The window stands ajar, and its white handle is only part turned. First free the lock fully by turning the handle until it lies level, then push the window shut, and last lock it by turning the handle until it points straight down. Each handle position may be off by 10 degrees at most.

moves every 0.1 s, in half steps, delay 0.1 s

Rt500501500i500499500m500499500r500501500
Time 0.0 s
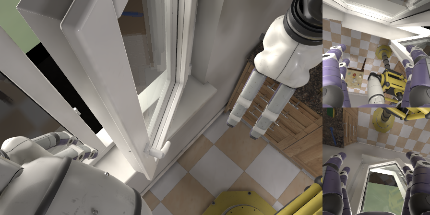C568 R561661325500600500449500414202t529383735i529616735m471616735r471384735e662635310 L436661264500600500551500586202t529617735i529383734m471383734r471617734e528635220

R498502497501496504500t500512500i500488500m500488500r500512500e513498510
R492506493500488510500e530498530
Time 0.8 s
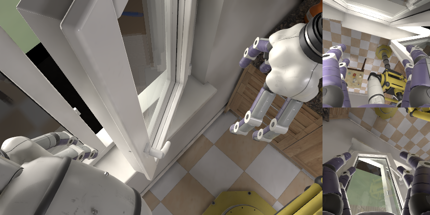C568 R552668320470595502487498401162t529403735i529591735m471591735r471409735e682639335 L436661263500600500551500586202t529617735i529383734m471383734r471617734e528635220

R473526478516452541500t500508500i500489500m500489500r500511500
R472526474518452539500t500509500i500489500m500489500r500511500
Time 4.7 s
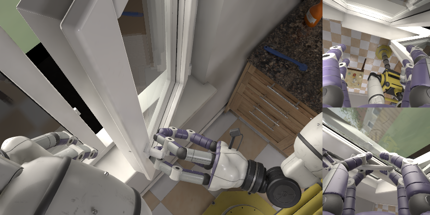C568 R496698298406500533521578559017t529478733i529521733m471523734r471479733e659644334 L436661263500600500551500586202t529617735i529383734m471383734r471617734e528635220

R511464537539502488500t500519492i500472488m500469487r500528488e533496517
R510456533541500488500t500513495i500483493m500477491r500517493e536496518
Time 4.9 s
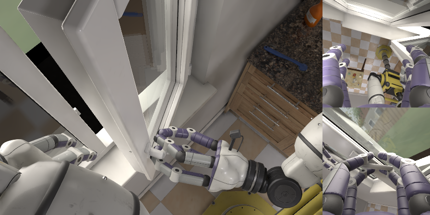C568 R496697299406501533524570567000t529486731i529510729m471515731r471490729e661644335 L435661263500600500551500586202t529617735i529383734m471383734r471617734e528635219

R508454527543500487500t500492504i500513506m500509504r500487506e534502524 L503498500
R507452525543500487500t500491504i500514506m500511505r500486506e531500521
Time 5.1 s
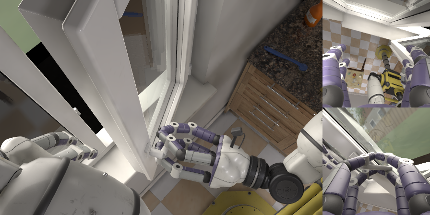C568 R497695302406501534527560576000t529487731i529508729m471513731r471493729e663644337 L436661264500600500551500586202t529617735i529383734m471383734r471617734e528636220

R506452521543500487500m500512505e536490505 L502500499
R505456519543500487500e530494507
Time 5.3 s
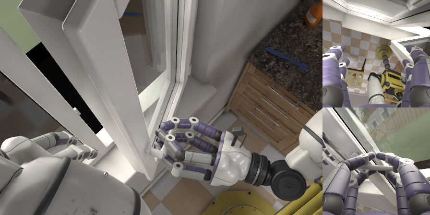C568 R498691303406500534530548583012t529480734i529518734m471519734r471482733e665644338 L435661263500600500551500586202t529617735i529383734m471383734r471617734e528635220

R505458516545500486500m500506503e528496506
R503460518545500486500i500500501e521502517
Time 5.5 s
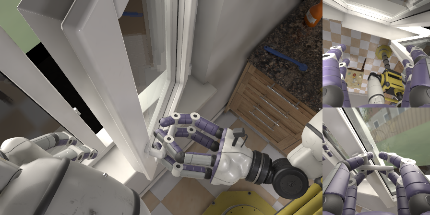C568 R498689303406500534532535588017t529479734i529521734m471523735r471479734e666644338 L436661263500600500551500586202t529617735i529383734m471383734r471617734e528636219

R503456513545498486500i500499500m500503501e523496507
R503456510545498486500t500501500i500499500e526490498
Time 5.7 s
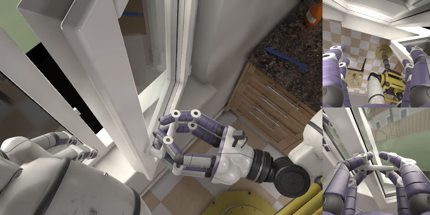C568 R498687304406500534533522592017t529479734i529521735m471522736r471479734e667644340 L435661264500600500551500586202t529617735i529383734m471383734r471617734e528635220

R502454506545500486500e522494499
R502456503543500487500e518496501
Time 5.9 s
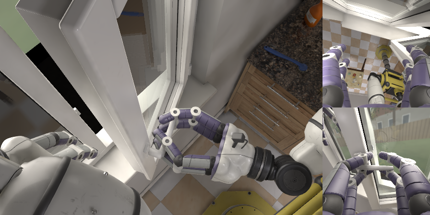C568 R498685305406500534534508594016t529479734i529521735m471521735r471479734e668644340 L436661264500600500551500586202t529617735i529383734m471383734r471617734e529635220

R501462502534500489500e514498502
R503468500521498494500
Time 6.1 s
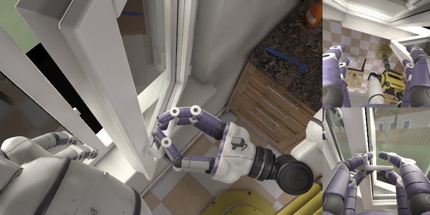C568 R498682305406500534534493594015t529480734i529521735m471520735r471479734e669644340 L435661264500600500551500586202t529617735i529383734m471383734r471617734e528635220

hold
R503476500509500498500m500505501
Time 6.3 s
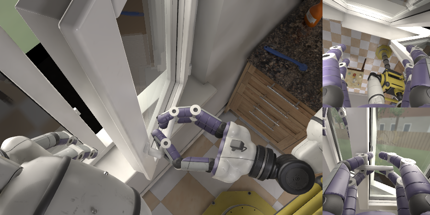C568 R498682305406500534533492594015t529480734i529521735m471520735r471479734e669645341 L435661264500600500551500586202t529617735i529383734m471383734r471617734e528635220

hold
Rm500505501
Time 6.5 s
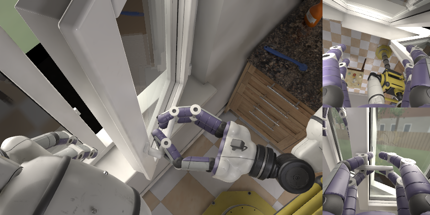C568 R498682305406500534534493594015t529480734i529521735m471520735r471479734e668645341 L435661264500600500551500586202t529617735i529383734m471383734r471617734e528635220

R494478502
R481480505511504494500
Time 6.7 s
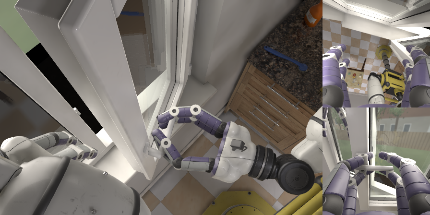C568 R498682305406499534534494594015t529480734i529521735m471520735r471479734e668645342 L435661264500600500551500586202t529617735i529383734m471383734r471617734e528635220

R459480512511510494500m500505501
R438480518512514493500m500506501
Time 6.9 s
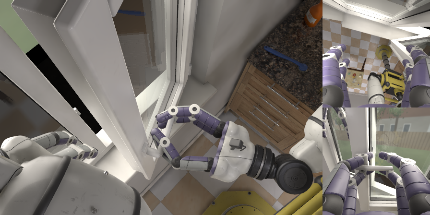C568 R495682306407500536536494593015t529480734i529521735m471520734r471479734e664645339 L436661264500600500551500586202t529617735i529383734m471383734r471617734e528635220

R424480523514514495500e444494444
R424480529514514495500m500506501e443496446
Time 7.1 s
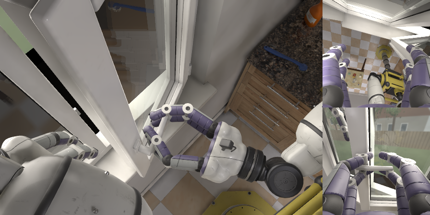C568 R488682308409500541541494591015t529480734i529521735m471520734r471479734e656646335 L435661264500600500551500586202t529617735i529383734m471383734r471617734e529635220

R430480531512514493500e447500450
R439480532512514493500e451504457
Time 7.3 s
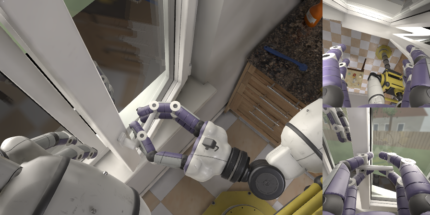C568 R478682312412500547547494588015t529480734i529521735m471520734r471479734e649647331 L435661264500600500551500586202t529617735i529383734m471383734r471617734e529635220

R448480530512512493500m500506502e459506463
R455480527512510493500e467504470
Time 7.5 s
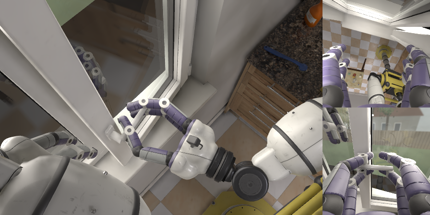C568 R474682314414500551551494586015t529480734i529521735m471520734r471479734e643648328 L435661264500600500551500586202t529617735i529383734m471383734r471617734e529635220

R464480525512506493500m500506502e478502474
R475480520512504493500
